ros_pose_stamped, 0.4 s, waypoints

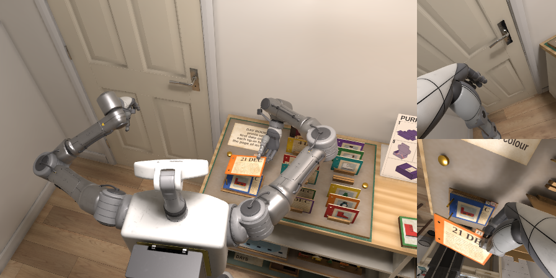R 520 -229 167, -91 41 -9, 1 -19 -98, 0, tips 18 44 134, 24 58 136, 6 58 135, -11 60 131. L 585 336 290, 0 0 -100, -100 0 0, 104, tips 9 10 133, 25 -112 135, 7 -113 135, -11 -113 131. Base. Camera -467 -243 1523, 61 14 -78, 15 -99 -6
right_pose: {position: {x: 0.5197, y: -0.2287, z: 0.1673}, orientation: {x: -0.651, y: -0.348, z: 0.414, w: 0.532}}
right_gripper: {position: 0.0000}
right_thumb: {thumb_x: 0.0175, thumb_y: 0.0443, thumb_z: 0.1339}
right_index: {index_x: 0.0241, index_y: 0.0582, index_z: 0.1362}
right_middle: {middle_x: 0.0059, middle_y: 0.0577, middle_z: 0.1353}
right_ring: {ring_x: -0.0114, ring_y: 0.0596, ring_z: 0.1310}
left_pose: {position: {x: 0.5854, y: 0.3362, z: 0.2899}, orientation: {x: 0.708, y: -0.707, z: -0.001, w: 0.001}}
left_gripper: {position: 0.1037}
left_thumb: {thumb_x: 0.0088, thumb_y: 0.0099, thumb_z: 0.1331}
left_index: {index_x: 0.0249, index_y: -0.1125, index_z: 0.1348}
left_middle: {middle_x: 0.0065, middle_y: -0.1125, middle_z: 0.1353}
left_ring: {ring_x: -0.0114, ring_y: -0.1132, ring_z: 0.1313}
base: {forward: 0.0000, left: 0.0000, turn_left: 0.000}

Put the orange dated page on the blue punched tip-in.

right_pose: {position: {x: 0.5142, y: -0.2246, z: 0.1358}, orientation: {x: -0.644, y: -0.336, z: 0.423, w: 0.542}}
right_thumb: {thumb_x: 0.0215, thumb_y: 0.0649, thumb_z: 0.1250}
right_index: {index_x: 0.0222, index_y: 0.0459, index_z: 0.1314}
right_middle: {middle_x: 0.0062, middle_y: 0.0515, middle_z: 0.1322}
left_pose: {position: {x: 0.5848, y: 0.3360, z: 0.2904}, orientation: {x: 0.708, y: -0.707, z: 0.000, w: 0.001}}
base: {forward: 0.0000, left: -0.0001, turn_left: 0.000}
